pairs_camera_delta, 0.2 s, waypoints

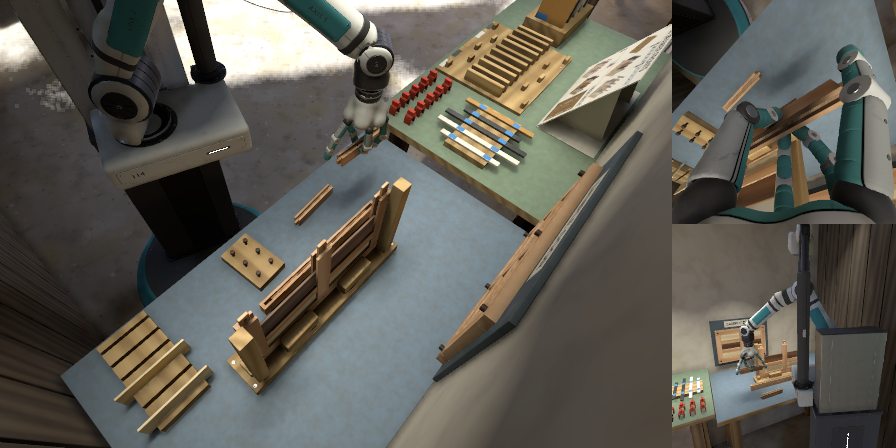R 63 -202 983, -5 54 84, 72 61 -35, 17, tips 0 -17 147, 89 -29 145, 10 14 146, -9 13 146, -89 -29 145. Base. Camera 934, 5 -53 -85

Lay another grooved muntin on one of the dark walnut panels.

position x=+8 y=+18 z=-50 rotation rx=-0.6 ry=-1.0 rz=+0.0 grip=-15 thumb thumb_x=+0 thumb_y=+14 thumb_z=-8 index index_x=+0 index_y=+0 index_z=+0 middle middle_x=+1 middle_y=-11 middle_z=-4 ring ring_x=-2 ring_y=-11 ring_z=-4 little little_x=+0 little_y=+0 little_z=+0 | base forward=+0 left=+0 turn_left=+0.0
